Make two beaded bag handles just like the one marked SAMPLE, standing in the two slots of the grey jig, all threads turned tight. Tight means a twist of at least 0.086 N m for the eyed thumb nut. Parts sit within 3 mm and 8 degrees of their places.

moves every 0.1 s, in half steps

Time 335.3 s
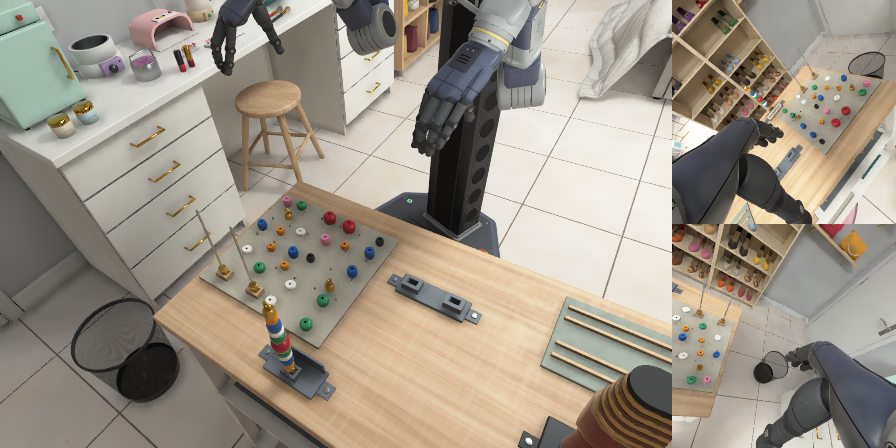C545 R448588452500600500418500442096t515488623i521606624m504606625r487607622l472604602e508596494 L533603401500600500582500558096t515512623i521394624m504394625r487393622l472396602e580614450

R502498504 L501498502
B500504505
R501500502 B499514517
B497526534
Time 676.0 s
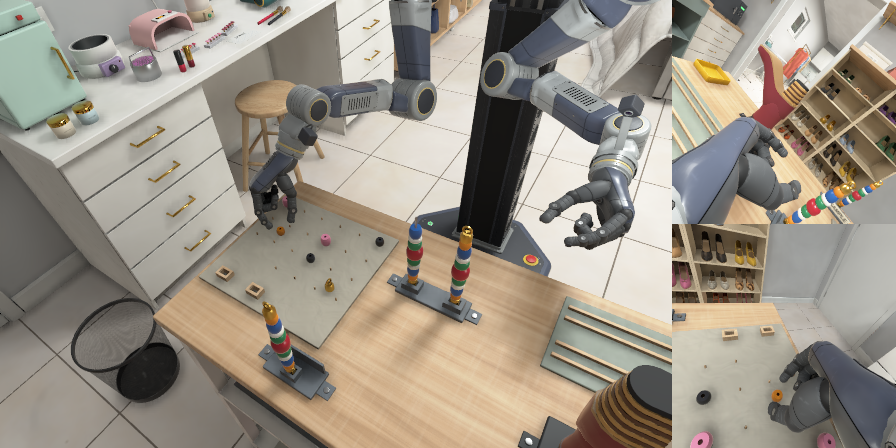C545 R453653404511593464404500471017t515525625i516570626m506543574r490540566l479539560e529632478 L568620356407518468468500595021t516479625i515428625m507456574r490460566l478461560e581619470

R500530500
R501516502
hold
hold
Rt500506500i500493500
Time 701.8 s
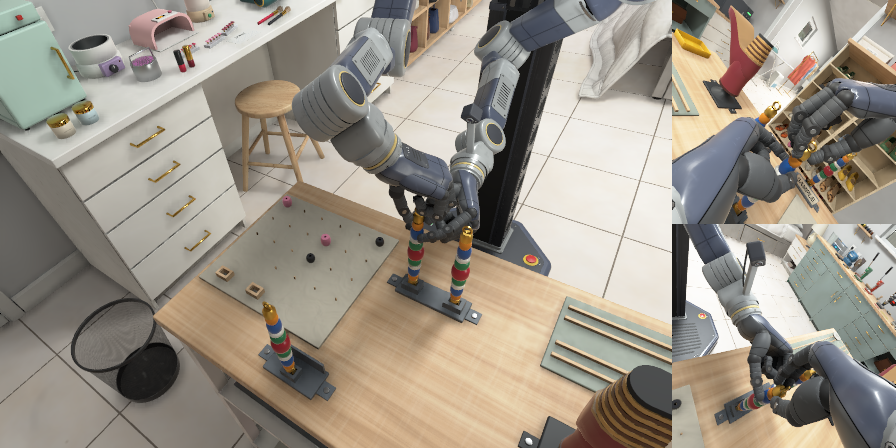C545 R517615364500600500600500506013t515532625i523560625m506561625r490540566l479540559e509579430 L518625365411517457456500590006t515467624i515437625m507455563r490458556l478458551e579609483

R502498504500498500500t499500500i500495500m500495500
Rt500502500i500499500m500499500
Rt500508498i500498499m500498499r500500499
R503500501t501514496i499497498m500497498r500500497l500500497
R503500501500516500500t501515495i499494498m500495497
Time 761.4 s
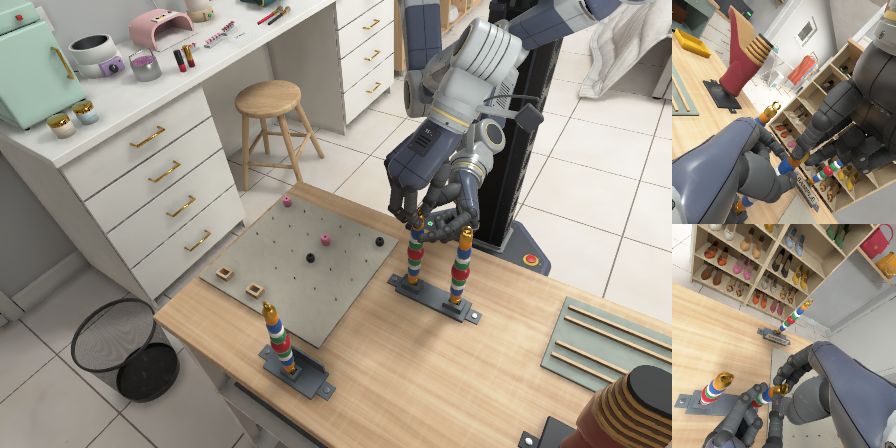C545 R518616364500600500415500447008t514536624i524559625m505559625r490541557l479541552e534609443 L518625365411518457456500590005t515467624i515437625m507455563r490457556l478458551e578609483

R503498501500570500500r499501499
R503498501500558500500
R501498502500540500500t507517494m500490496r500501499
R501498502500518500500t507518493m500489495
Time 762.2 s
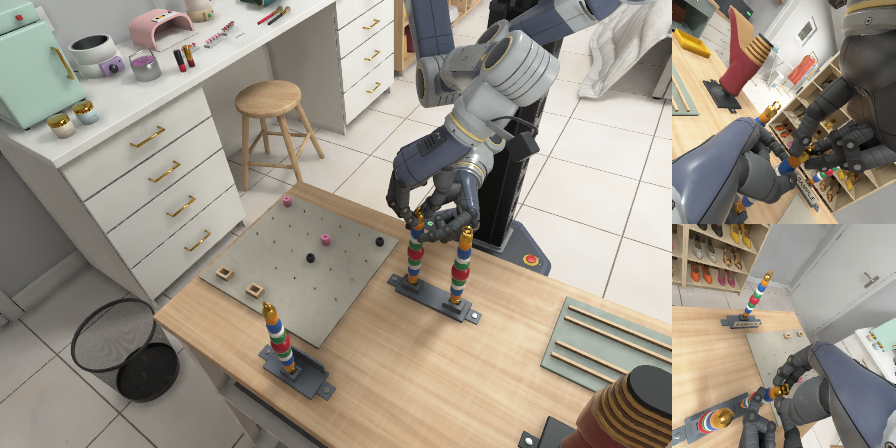C545 R518616364500600500400500490010t511535624i524558625m506561626r490542556l478542551e538600437 L518625365411517457457500590006t515467624i515438625m507455563r490457556l478458551e578609483

Rt501497500i500504500m499503500
Rt501494500i500506500m500505500r500500501l500499501
Rt502495500i499506500m500504499r500500503
Rt503496500i500503500m501502499r500499503l500499504
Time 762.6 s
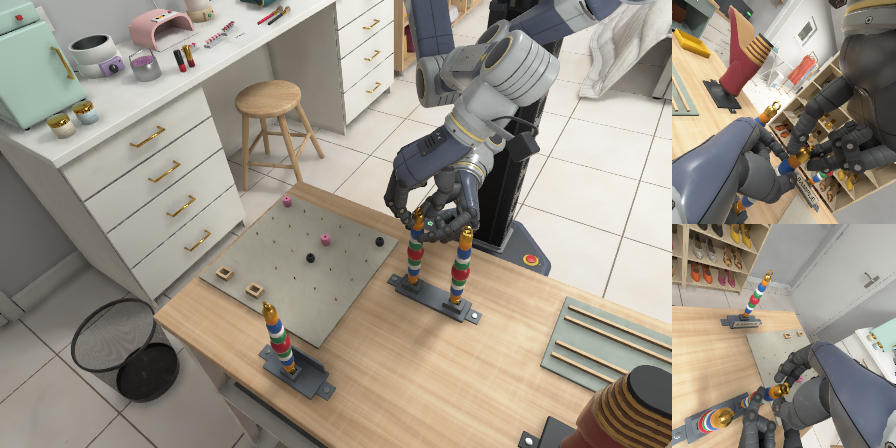C545 R518616364500600500400500490021t512529624i524565625m506566626r490541558l478541552e538600437 L518625365411518457456500590006t515467624i515438625m507455563r490457556l478458551e578609483

Rr500499507l501497504
Rl501499506
Rt501500500
Rr500500502
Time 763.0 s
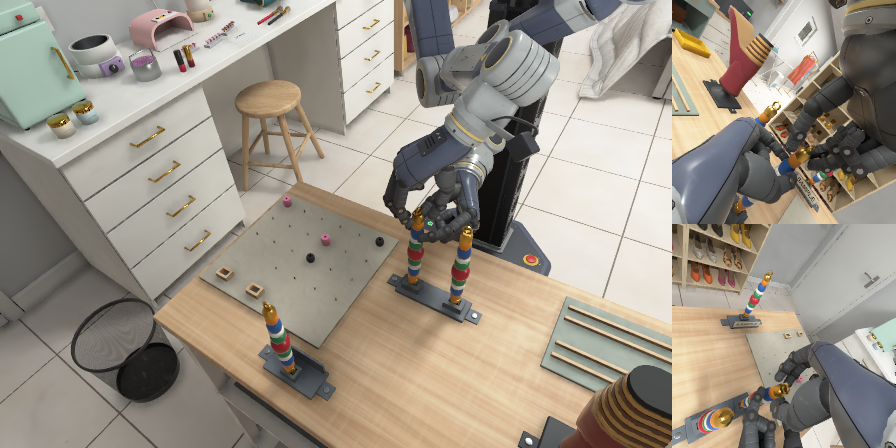C545 R518616364500600500400500490023t514528624i524566625m506566625r490540565l479539558e538600437 L518625365411518457456500590006t515467624i515438625m507455563r490457556l478458551e578609483

Rl500500502
Rr500500501
hold
R501496502
R501490502 L499500503
R501482502 L497500503t501492498i501508498
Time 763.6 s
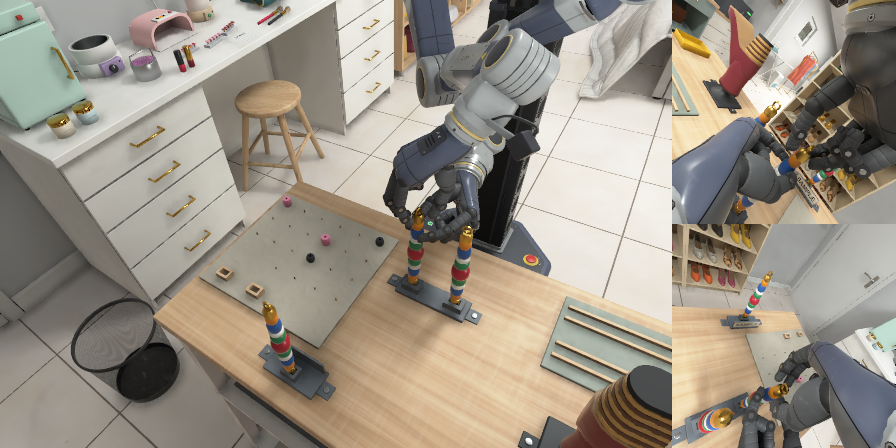C545 R518615364500600500400500490023t515528624i524566625m506566625r490540566l478539560e538600436 L518625365411518457457500590006t515467624i515438625m507455563r490457556l478458551e578609483

R501474502 Lt500499500i500501500
R501468502 Lt500501500i500499500
R501468502 Lt500502500i500498500
R501472502 Lt500503500i500497500
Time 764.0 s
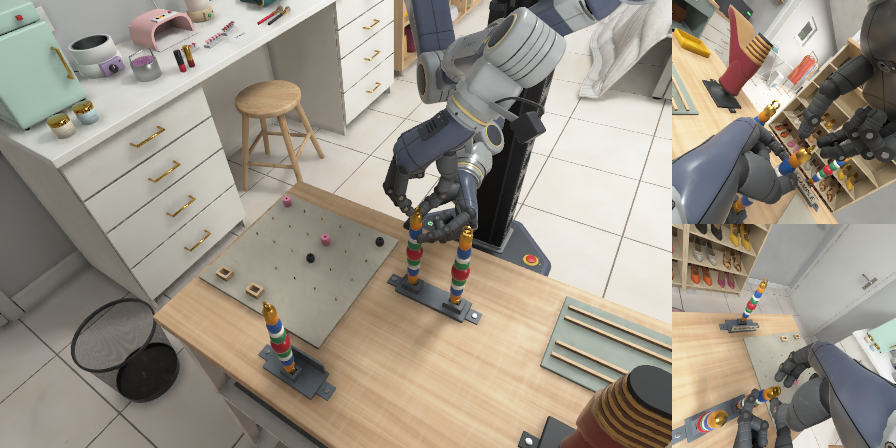C545 R518609364500600500400500490023t515528624i524566625m506566625r490540566l478539560e538596434 L517625365411517457456500590009t515469624i515436625m507455563r490457556l478458551e578608483

R499480503 Lt500508500i500494500m500500502r500501501l500501501
R499488503 Lt500508500i500493500m500501506r500501502l501503503
R501494502 Li500496500m499502507r500502506l500501504
Lt500503500i500498500m499501507r500501504l501501503
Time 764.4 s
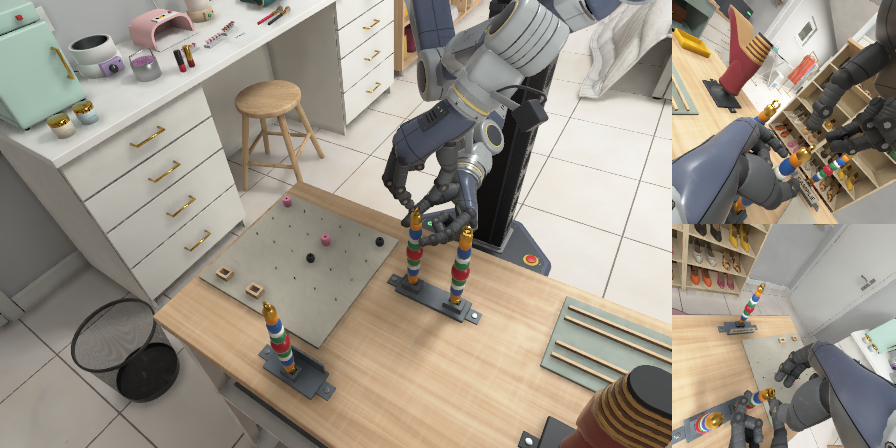C545 R518606364500600500400500490023t515528624i524566625m506566625r490540566l478539560e538595434 L517625365411518457456500590019t515477624i515429625m507456568r490459559l478461553e577608483

Lm500500505l501500505
Lm500500502r500502503
R501498502 Lm500500502r500502503l500500504
Re524498501 Lm500500502r500501503l500500502
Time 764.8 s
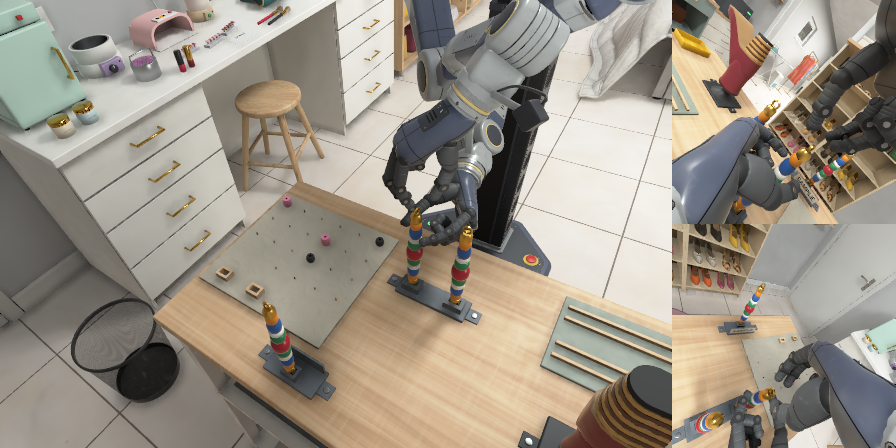C545 R518606364500600500400500490023t515528624i524566625m506566625r490540566l478539560e538595434 L517625365411518457456500590020t515478624i515428625m506457572r490461563l479461558e577608483

Re543496504
Re547492505 Lr500499501
Re545490505 Lr500499501
Re543488506 Lr500499501
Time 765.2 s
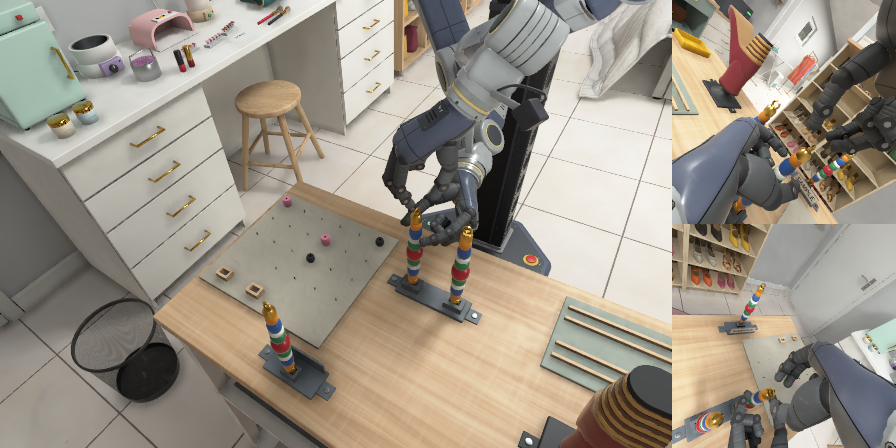C545 R518606364500600500401500490023t515528624i524566625m506566625r490540566l478539560e548594435 L518625365411517457456500590021t515478624i515428625m506457574r490460565l479461559e577608483

Re543484504 Le489492500
Re543480504 Le489492500
Re541478505 Le497498497
Re541474505 Le499500498
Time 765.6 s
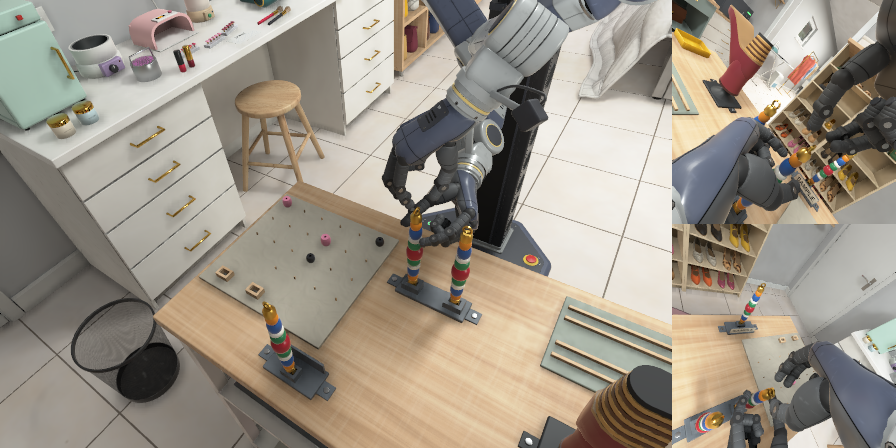C545 R518606364500600500400500490023t515528624i524566625m506566625r490540566l478539560e558589436 L518625365411518457456500590021t515478624i515428625m506457574r490460566l479461559e576607483

Re539470506 Le499500498
Re536468505 Le499500498
Re535466505 Le499502498
R499496509e531470507 L506500504e511510500
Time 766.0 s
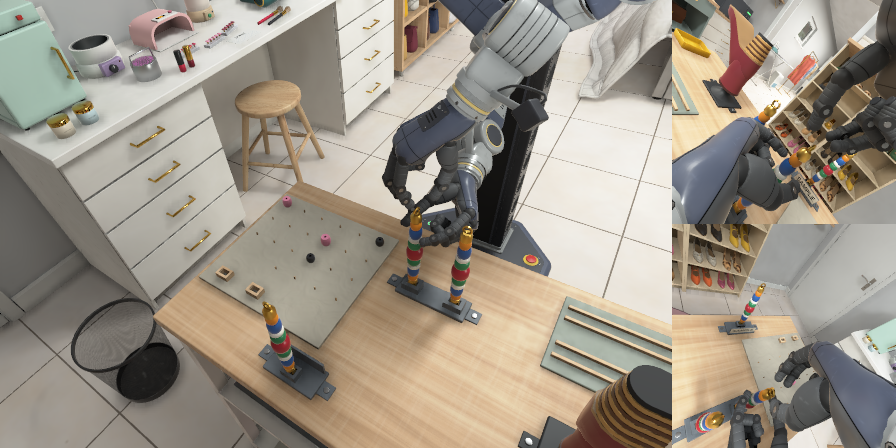C545 R518606364500600500401500490023t515528624i524566625m506566625r490540566l478539560e566582438 L518625365411518457456500590021t515478624i515428625m506457574r490460566l479461559e576607483

R487492527e524492512 L522494513e537522506
R475486549e519512516 L541488520498498501500e532506521
R465480573e526514522 L552486526e510474535
R456474587e524514523 L558488531500500500500e494456539
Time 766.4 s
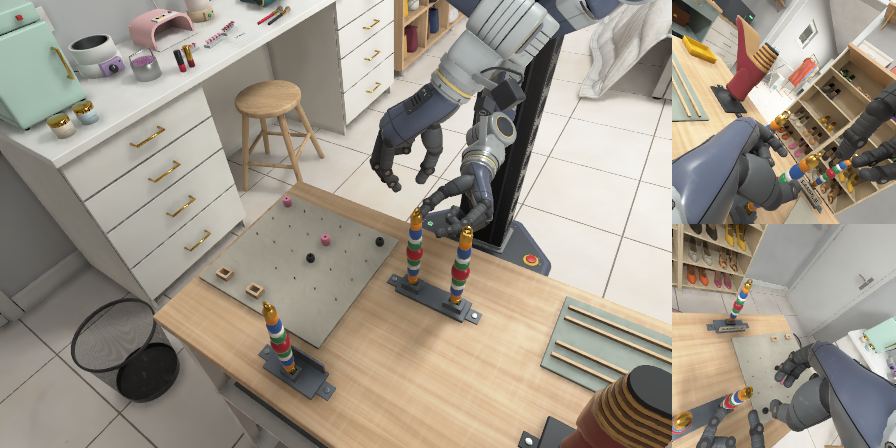C545 R512603374500600500400500490023t515528624i524566625m506566625r490540566l479539560e572583442 L526624368412517456456501590021t515478624i515428625m506457574r490460566l479461559e582606488

R499498503 L499498503500500500500e499500498
Le501522480
hold
hold
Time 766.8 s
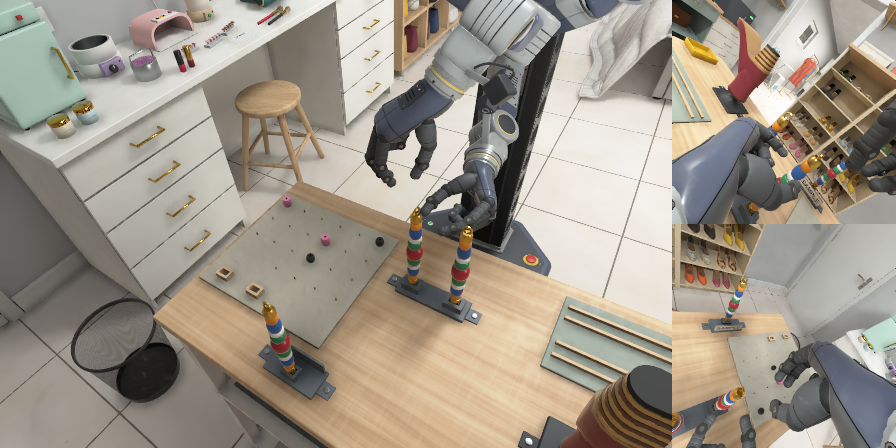C545 R512604374500600500400500490023t515528624i524566625m506566625r490540566l479539560e572582441 L525624368412517456456500590021t515478624i515428625m506457574r490460566l479461559e581607488

hold
R501496508 L505498507
R492496518 L519500503
R483494533 L536500503
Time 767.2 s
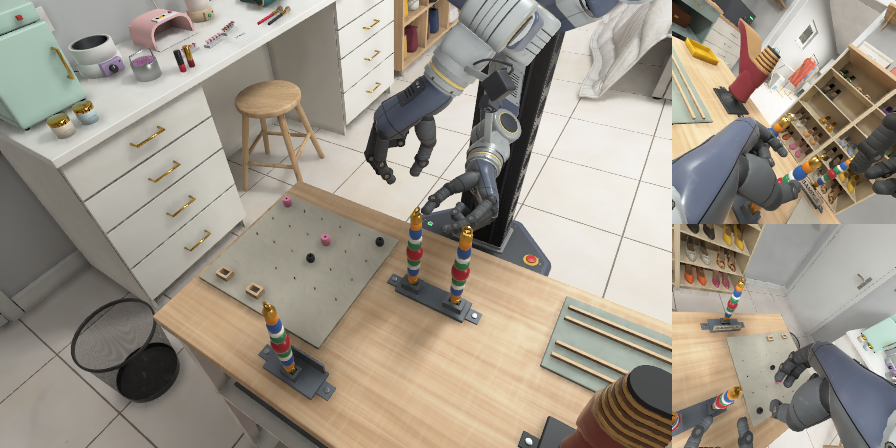C545 R511603376500600500400500490023t515528624i524566625m506566625r490540566l479539560e572583442 L527624369412517456456501590021t515478624i515428625m506457574r490460566l479461559e581606489

R476488547 L547498505e492480512
R472486553 L543498506e491482510
R482492535 L524500505e493490503
L505500502
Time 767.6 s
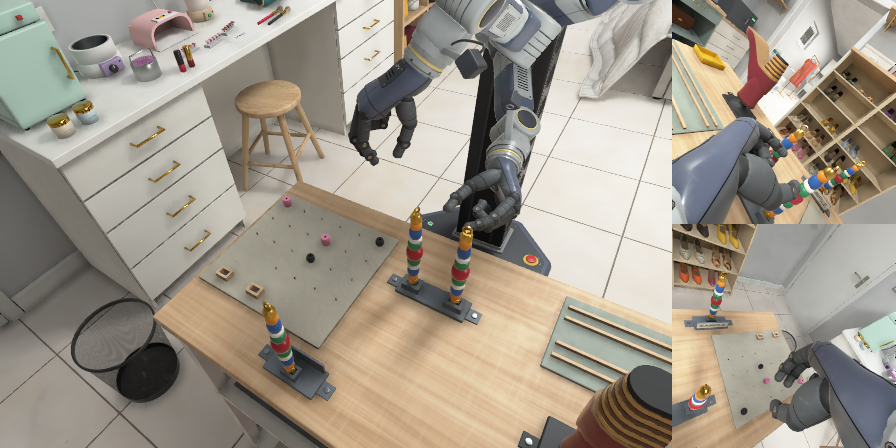C545 R506601385500600500400500490023t515528624i524566625m506566625r490540566l479539560e574585444 L535623370412517456456501590021t515478624i515428625m506457574r490460566l479461559e580602491

hold
hold
hold
hold
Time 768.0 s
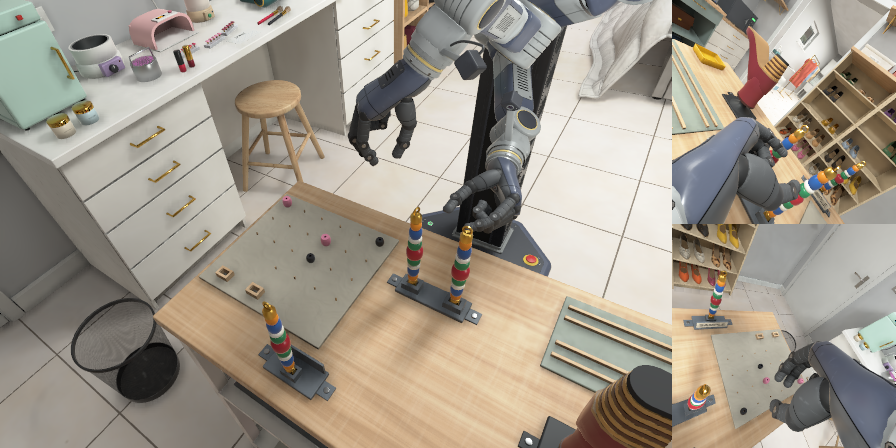C545 R506601384500600500400500490023t515528624i524566625m506566625r490540566l479539560e574585444 L535624369412517456456501590021t515478624i515428625m506457574r490460566l479461559e580602491

hold
hold
hold
hold
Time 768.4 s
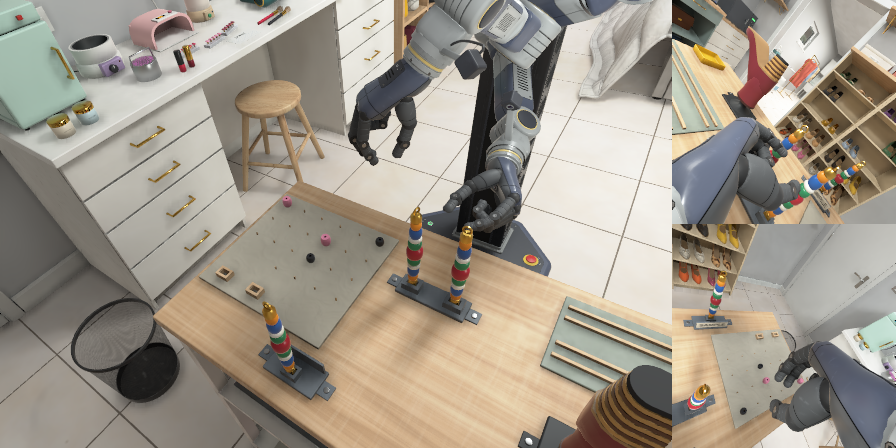C545 R506601384500600500400500490023t515528624i524566625m506566625r490540566l479539560e574585444 L535624369412517456456501590021t515478624i515428625m506457574r490460566l479461559e580602491

hold
hold
hold
hold
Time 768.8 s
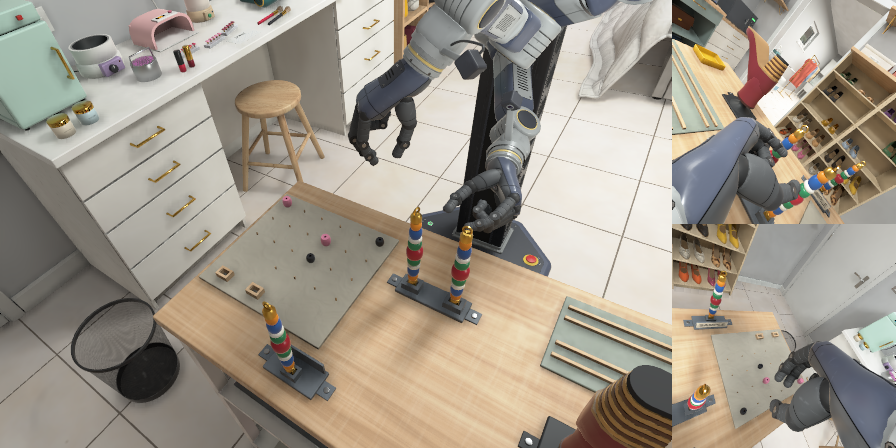C545 R506601384500600500400500490023t515528624i524566625m506566625r490540566l479539560e574585444 L535624369412517456456501590021t515478624i515428625m506457574r490460566l479461559e580602491

done
